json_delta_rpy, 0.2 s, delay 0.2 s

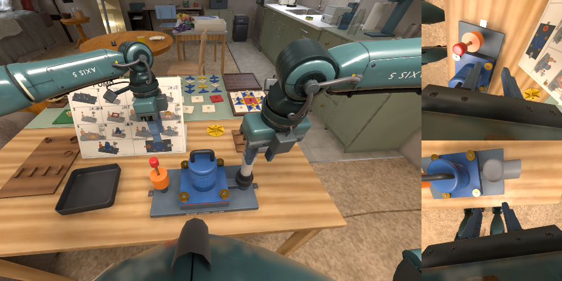R 354 -135 248, 13 5 -99, 15 -99 -3, 40. L 501 119 206, -15 -6 -99, 99 1 -15, 40. Base. Camera 111 -6 547, 71 -6 -70, -8 -100 0

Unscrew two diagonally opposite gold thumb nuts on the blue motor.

{"right": {"position": {"x": -0.7, "y": 12.5, "z": -25.0}, "rotation": {"roll": 0.0, "pitch": -2.0, "yaw": 2.6}}, "left": {"position": {"x": -1.3, "y": -11.0, "z": -16.3}, "rotation": {"roll": 2.8, "pitch": 2.7, "yaw": 17.0}}}
